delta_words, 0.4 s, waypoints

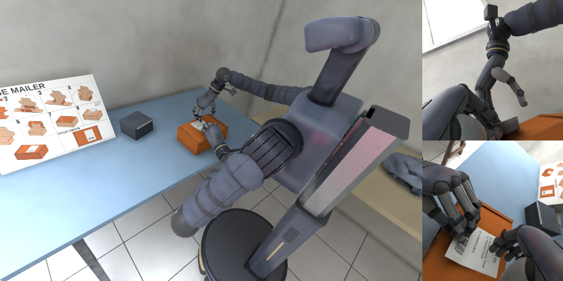R 61 579 843, 13 98 12, -81 17 -56, 58, tips 15 10 124, 21 83 125, 4 84 125, -13 84 122, -28 85 109. L 82 596 772, -32 43 84, 33 88 -33, 0, tips 15 -42 124, 21 -53 125, 5 -52 125, -12 -54 121, -27 -49 109. Base. Camera 703, 10 65 75, 99 -15 0

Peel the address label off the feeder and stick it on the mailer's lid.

R right 1 down 23 away 1 tipaway 0 open 1t500500500i500500500m500500500r500500500l500500500 L right 1 down 4 tipaway 0t501492498i499508497m500505498r499500500l500500500
